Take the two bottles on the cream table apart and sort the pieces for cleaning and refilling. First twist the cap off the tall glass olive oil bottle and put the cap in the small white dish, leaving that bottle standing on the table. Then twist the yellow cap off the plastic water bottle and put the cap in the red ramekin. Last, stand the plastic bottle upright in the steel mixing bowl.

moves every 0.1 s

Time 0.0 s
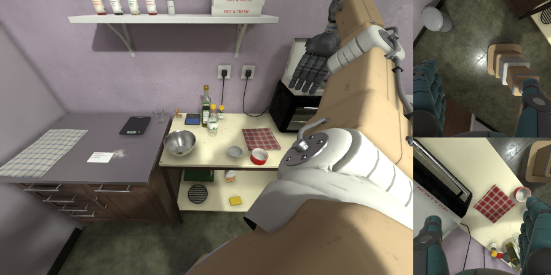C543 R622567417500600500428500431156t500404681i543593684m514593684r486593684l457593684e595525342 L396566218501600500572500569156t500597680i543407683m514407683r486407683l457407683e397504134

R499499496 L500499495t500499500i500501500m500501500r500501500l500501500
R498497497501501500500t500506500i500494500m500494500r500494500l500494500 L499494493t500494500i500506500m500506500r500506500l500506500e500499500
R496496497501502499500t500511500i500489500m500489500r500489500l500489500 L498487491499498499500t500488500i500512500m500512500r500512500l500512500e492512500
R487492496501506498500t500511500i500489500m500489500r500489500l500489500 L496476488499496497500t500488500i500512500m500512500r500512500l500512500e490515501
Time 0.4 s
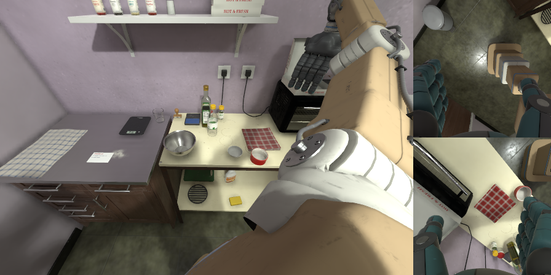C543 R620566417501600500426501433149t500411682i543585684m514585684r486585684l457585684e595525341 L396562216502600499571499570149t500590681i543415684m514415684r486415684l457415684e396506134

R474487497501511497500t500510499i500489500m500489500r500489500l500489500 L496465483498496495500t500489500i500511500m500511500r500511500l500511500e504495499
R464491495500511494500t500509499i500489500m500489500r500489500l500489500 L497456479498495494500t500490499i500511500m500511500r500511500l500511500e519476496
R457502492497508492500t500510499i500489499m500489499r500489499l500489499 L500451479498493494500t500490500i500511500m500511500r500511500l500511500e530467496
R453511488496503493500t500510499i500490499m500490499r500490499l500490499 L504449481500493493500t500490500i500511500m500511500r500511500l500511500
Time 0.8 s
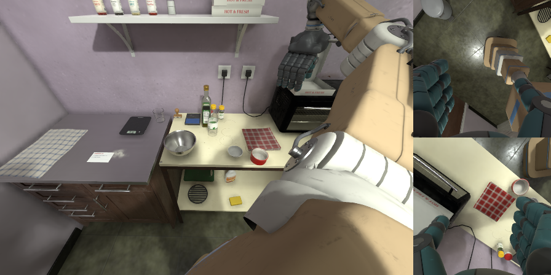C543 R604565416511599498418508444125t500421681i543572684m514572684r486572684l457572684e600523339 L395543210510599497564495576124t500578681i543428684m514428684r486428684l457428684e402500134

R451512488497500495500t500511500i500489500m500489500r500489500l500489500 L506448485501492493500t500490500i500511500m500511500r500511500l500511500
R452512487499498496500t500511500i500488500m500488500r500488500l500488500 L506450494504491491500t500490500i500511500m500511500r500511500l500511500
R451510489501496498500t500511500i500488500m500488500r500488500l500488500 L506453507508490488500t500490500i500511500m500511500r500511500l500511500
R452510491503495501500t500511500i500488500m500488500r500488500l500488500 L500467523512493485500t500490500i500511500m500511500r500511500l500511500
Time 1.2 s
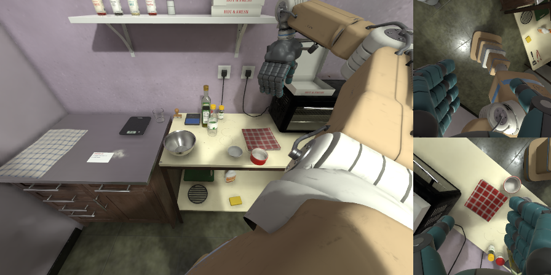C543 R583571412518598498421513441101t500432681i543559684m514559684r486559684l457559684e600524338 L397522212525597508552480583102t500568681i543440684m514440684r486440684l457440684e416485135

R452512495504495504500t500511500i500488500m500488500r500488500l500488500 L491488538515497484500t500490500i500511500m500511500r500511500l500511500
R454515501505496508500t500511500i500488500m500488500r500488500l500488500 L485507545517499485500t500490500i500511500m500511500r500511500l500511500
R455518508506498511500t500511500i500495500m500495500r500495500l500495500 L485520546518500488500t500490500i500511500m500511500r500511500l500511500
R457518510506499512500t500511500i500495500m500495500r500495500l500495500 L489527542517500491500t500490500i500505500m500505500r500505500l500505500
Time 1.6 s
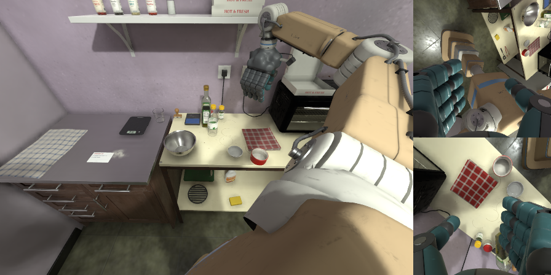C543 R563579414508600506422510438079t500443681i543548684m514548684r486548684l457548684e600529339 L393527231544585530545451575080t500558681i543453684m514453684r486453684l457453684e416477145

R457517509507500511500t500500499i500499500m500499500r500499500l500499500 L494531539516499494500t500489500i500505500m500505500r500505500l500505500
R457515508507501510500t500506500i500495500m500495500r500495500l500495500 L498534537516498497500t500495500i500501500m500501500r500501500l500501500
R457515508507501509500t500502500i500497500m500497500r500497500l500497500 L501538535515497498500t500495499i500505499m500505499r500505499l500505499
R456516510507501509500t500505500 L503540532514496499500t500498500i500502500m500502500r500502500l500502500
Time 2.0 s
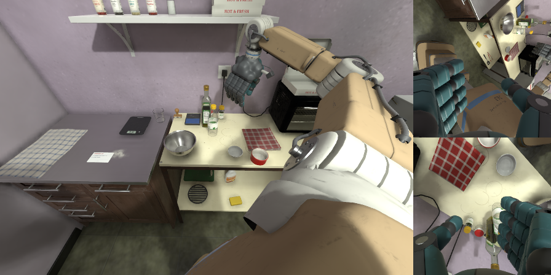C543 R544586419495599516420505440071t500447681i543545684m514545684r486545684l457545684e597541343 L392542248548574547540434563069t500551681i543456684m514456684r486456684l457456684e410478150

R456518512507502508500t500505500 L504542530514496501500t500495500
R456518512507502508500t500506500i500497500m500497500r500497500l500497500 L507545527514494503500t500493499i500503500m500503500r500503500l500503500
R457517512506502507500t500514498i500494499m500494499r500494499l500494499 L510548522514493504500t500484497i500506499m500506499r500506499l500506499
R460515511506501506500t500503500i500499500m500499500r500499500l500499500 L512547514514492504500t500498500i500500499m500500499r500500499l500500499
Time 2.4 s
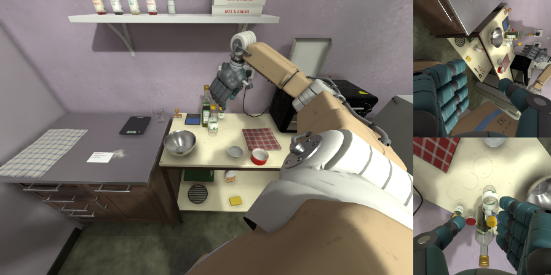C543 R525595424485596524418501443060t500455680i543541683m514541683r486541683l457541683e588556348 L396561260541564564538423552057t500543680i543460683m514460683r486460683l457460683e404483149

R463514511506501506500t500499500i500502500m500502500r500502500l500502500 L512545508514491504500i500498500m500498500r500498500l500498500
R470511508506501505500t500496500 L512537503511492504500
R480508505504501504500t500497500 L510525499508494504500
R490504504503500502500 L508513497504496503500t500502500
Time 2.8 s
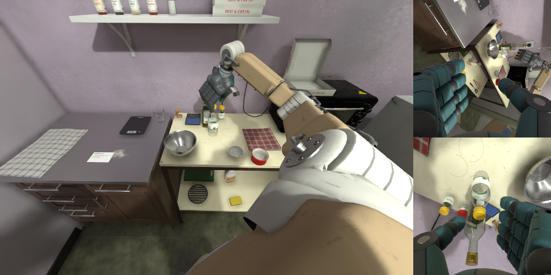C543 R514600429480593530417500445065t500453680i543544684m514544684r486544684l457544684e580566350 L400576264532555577537418543063t500546681i543457683m514457683r486457683l457457683e397498142

R497501501 L505504496i500499500m500499500r500499500l500499500
L502499495
hold
hold
hold
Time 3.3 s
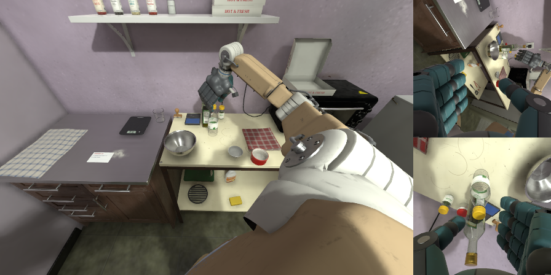C543 R513600429479593531417500444065t500453680i543544684m514544684r486544684l457544684e578567350 L400576264531556577538418544064t500547680i543457683m514457683r486457683l457457683e396498142

hold
R501497497
R501496497
R501496496
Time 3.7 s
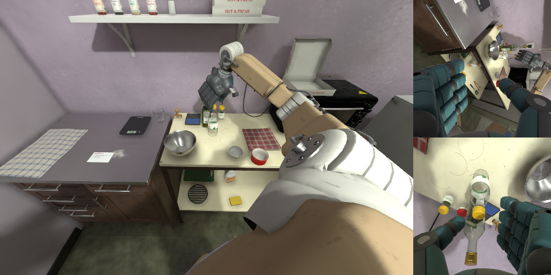C543 R513600429479593531417500444065t500453680i543544684m514544684r486544684l457544684e579567350 L400577264531556577538418544064t500547680i543457683m514457683r486457683l457457683e396498142

hold
hold
hold
R500502503t500505500i500495500m500495500r500495500l500495500
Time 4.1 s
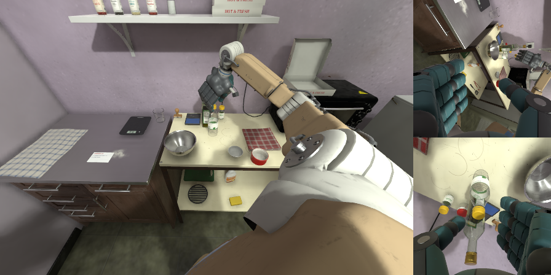C543 R513600429479593531417500444065t500453680i543544684m514544684r486544684l457544684e579566350 L400576264531556577538418544064t500547680i543457683m514457683r486457683l457457683e396498142

R500507507
R498514509i500495500m500495500r500495500l500495500
R497517509t500505500i500495500m500495500r500495500l500495500
R497516507t500505500i500495500m500495500r500495500l500495500
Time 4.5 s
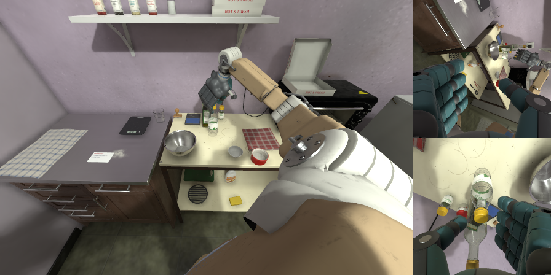C543 R512606433479593531417500444056t500457680i543539684m514539684r486539684l457539684e575570350 L400576264530556577538418544064t500547680i543457683m514457683r486457683l457457683e396498142

R498511503t500505500i500495500m500495500r500495500l500495500
R498505499t500505500i500495500m500495500r500495500l500495500
Rt500505500i500495500m500495500r500495500l500495500
R499498497t500505500i500495500m500495500r500495500l500495500
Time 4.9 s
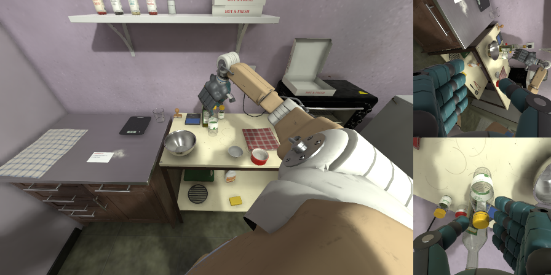C543 R511610434479593531417500444045t500462680i543533684m514533684r486533684l457533684e573573350 L400577264531556577538418544064t500547680i543457683m514457683r486457683l457457683e396498142

R499498497t500505500i500495500m500495500r500495500l500495500
Rt500505500i500495500m500495500r500495500l500495500
Rt500505500i500495500m500495500r500495500l500495500
R500497498t500505500i500495500m500495500r500495500l500495500
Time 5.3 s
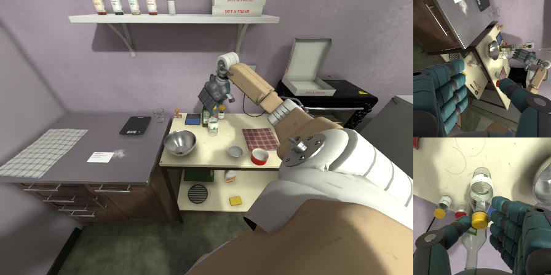C543 R511610434479593531417500444036t500466680i543528684m514528684r486528684l457528684e573573350 L400576264531556577538418544064t500547680i543457683m514457683r486457683l457457683e396498142

Rt500505500i500495500m500495500r500495500l500495500
Rt500505500i500495500m500495500r500495500l500495500
Rt500505500i500495500m500495500r500495500l500495500
Rt500505500i500495500m500495500r500495500l500495500
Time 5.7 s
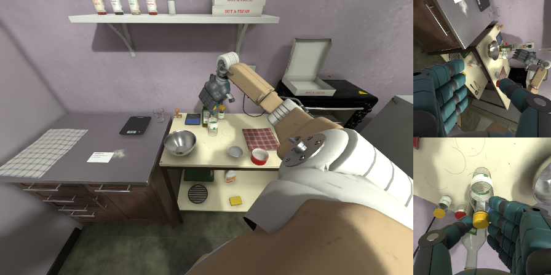C543 R511610434479593531417500444026t500471680i543522684m514522684r486522684l457522684e573573350 L400576264531556577538418544064t500547680i543457683m514457683r486457683l457457683e396498142

Rt500499500i500495500m500501500r500495500l500495500
Ri500494500r500494500l500494500
Ri500494500r500494500l500494500
Ri500494500r500494500l500494500
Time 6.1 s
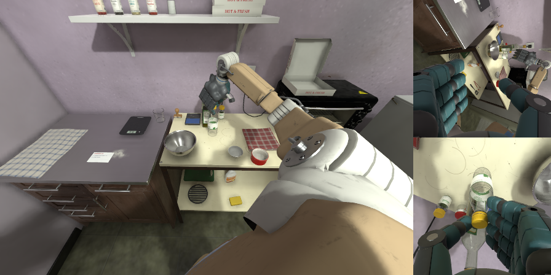C543 R511610434479593531417500444024t500468681i543518684m514518684r486518684l457518684e573573350 L400576264531556577538418544064t500547680i543457683m514457683r486457683l457457683e396498142

Ri500494500r500494500l500494500
Ri500493499r500493499l500493499
hold
Ri500493499r500493499l500493499
Rt500502499
R501494498
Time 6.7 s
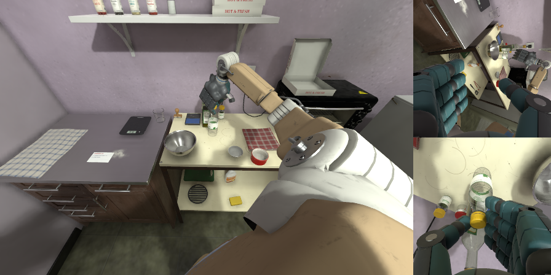C543 R511609434479593531417500444023t500466681i543516684m514516684r486516684l457516684e573573350 L400576264531556577538418544064t500547680i543457683m514457683r486457683l457457683e396498142

R502486498500501500500t500502499
R510482497500503500500t500502499i500494499r500494499l500494499
R524484495500507500500t500501500
R536490493500510500500i500497500r500499500l500499500
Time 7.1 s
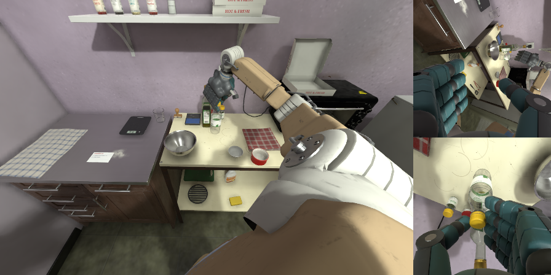C543 R516604433481593532414500449024t500466681i543515684m514515684r486515684l457515684e578568350 L400577264531556577537418544064t500547680i543457683m514457683r486457683l457457683e397498142

R542494493500512501500t500505499i500498499m500498499r500498499l500498499
R543497492500512501500t500508498i500496499m500497499r500496499l500496499
R543498493500513500500t500511497i500495498m500495498r500495498l500495498
R538501493500512500500
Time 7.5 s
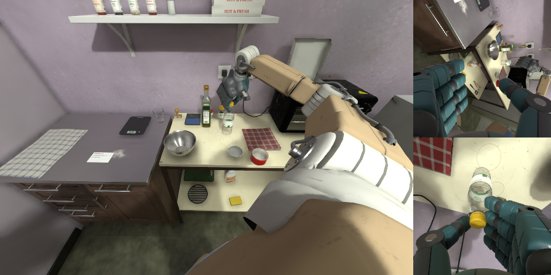C543 R536604431488593536405500468022t500467680i543515684m514515684r486515684l457515684e593557344 L400576264531555577538418544064t500547680i543457683m514457683r486457683l457457683e396498142

R533506494500510500500
R524510495500507499500
R512512496
R504510497
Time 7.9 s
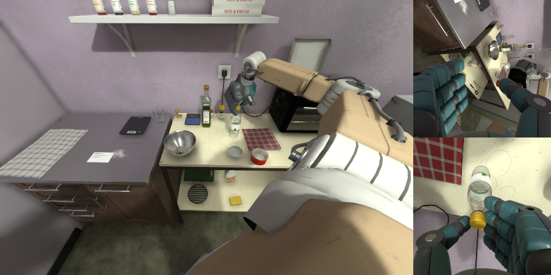C543 R544609430491593536403500476021t500467680i543514683m514514683r486514683l457514683e600552340 L400576264531556577538418544064t500547680i543457683m514457683r486457683l457457683e396498143

R501504498500500500500
hold
hold
hold
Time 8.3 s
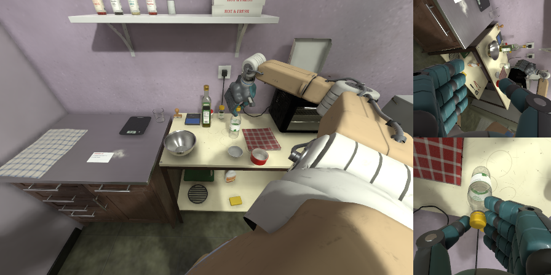C543 R545610430491593536403500476021t500467680i543514683m514514683r486514683l457514683e601553339 L400576264531556577538418544064t500547680i543457683m514457683r486457683l457457683e396498143

R500497497t500505499i500498499m500498499r500498499l500498499
R501496497t500499500i500500501m500501500r500500501l500500501
Ri500501500r500501500l500501500
R502496498t500498500i500502500m500502500r500502500l500502500
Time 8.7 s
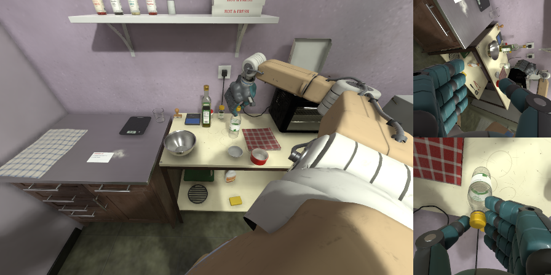C543 R545609430491593536403500476024t500465680i543516684m514516684r486516684l457516684e601552339 L400576264531556577537418544064t500547680i543457683m514457683r486457683l457457683e396498142

R503496498t500498500i500502500m500502500r500502500l500502500
R503497498t500497500i500503500m500503500r500503500l500503500
R503497498t500491500i500512500m500514500r500512500l500512500
R503496498t500487499i500515499m500517499r500515499l500515499
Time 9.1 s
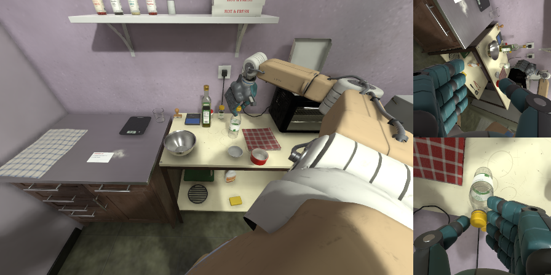C543 R546609430491593536403500476035t500461681i543523684m514523684r486523684l457523684e601551339 L400576264531556577538418544064t500547680i543457683m514457683r486457683l457457683e396498142

R503490496t500483500i500524500m500524500r500524500l500524500
R503483493t500481500i500523500m500523500r500523500l500523500
R501472489500500501500t500479500i500522500m500522500r500522500l500522500
R496466486500500503500t500485500i500516500m500516500r500516500l500516500
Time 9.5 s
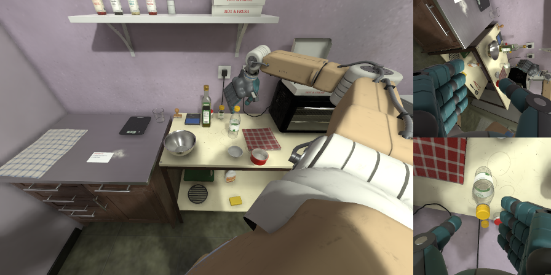C543 R546601427490593536403499476080t500442681i543548684m514548684r486548684l457548684e603542338 L400576264531556577538418544064t500547680i543457683m514457683r486457683l457457683e396498142

R481467487500499507500t500491500
R468473491499499512500t500498500
R461482496499499516500t500502500
R460491499499498518500t500503500
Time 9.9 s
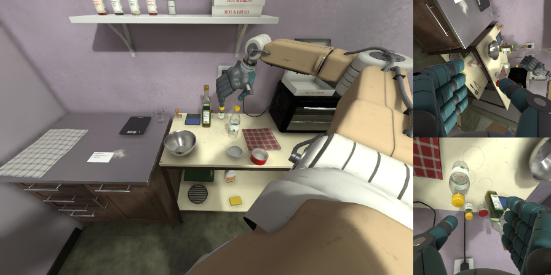C543 R532591425473590535405481475091t500438681i543555684m514555684r486555684l457555684e603534338 L400576264531556577537418544064t500547680i543457683m514457683r486457683l457457683e396498143

R460496500500498518500t500504500
R461497499501498518500
R461497497501498518500
R462497497501499518500
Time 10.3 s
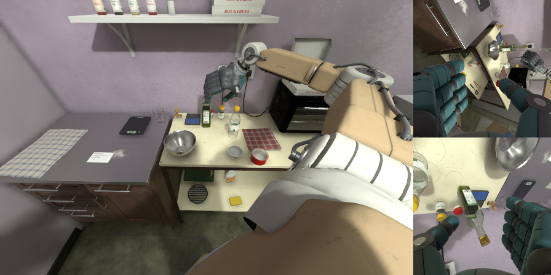C543 R516591426452581534412460473089t500440681i543555684m514555684r486555684l457555684e601543339 L400576264530556577538418544064t500547680i543457683m514457683r486457683l457457683e396498142

R462497496501499519500
R463497496501499518500
R465497495501499518500
R465497494501499518500
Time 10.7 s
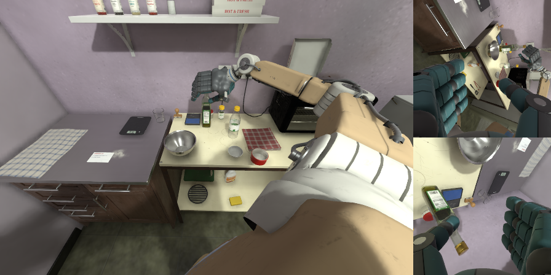C543 R499590425432565534427438472088t500441681i543555684m514555684r486555684l457555684e599554340 L400576264530556577538418544064t500547680i543457683m514457683r486457683l457457683e396498142

R467497492501499518500
R468495491502500518500
R471494488502501518500
R474494486502501518500
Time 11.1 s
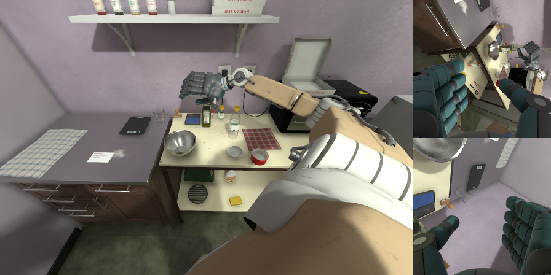C543 R484588421416541536448420471088t500441681i543555684m514555684r486555684l457555684e598565339 L400576264531556577538418544064t500547680i543457683m514457683r486457683l457457683e396498142

R477494486502501517500
R480494487502501515500
R486494489501501511500
R492495491500501507500
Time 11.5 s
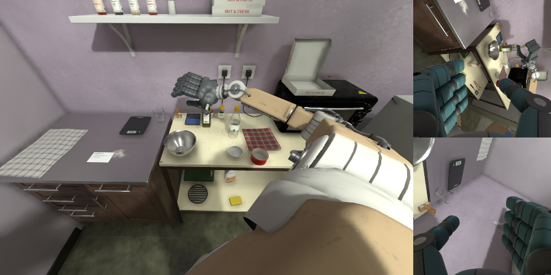C543 R476585417411524538464412470088t500441681i543555684m514555684r486555684l457555684e596575336 L400576264531556577538418544064t500547680i543457683m514457683r486457683l457457683e396498143

R496496494501500504500
hold
R501498499500500500500
hold
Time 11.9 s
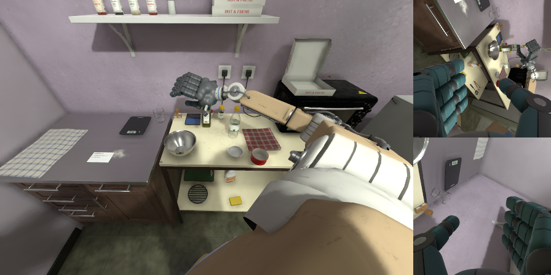C543 R475585416410522538466411470088t500441681i543555684m514555684r486555684l457555684e596576336 L400576264531556577538418544064t500547680i543457683m514457683r486457683l457457683e396498143

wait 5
R500499498
hold
hold
hold
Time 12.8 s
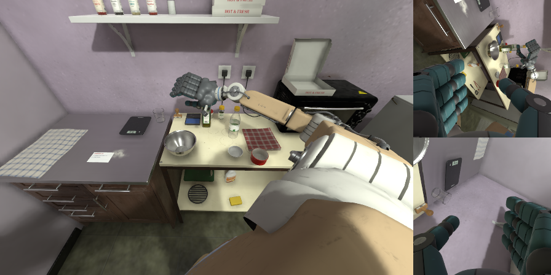C543 R475585416410522538466411470088t500441681i543555684m514555684r486555684l457555684e596577336 L400576264531556577538418544064t500547680i543457683m514457683r486457683l457457683e396498143

L500497495501499500500
L498496497502498500500
L494494500504497500500
L489491503507494499500
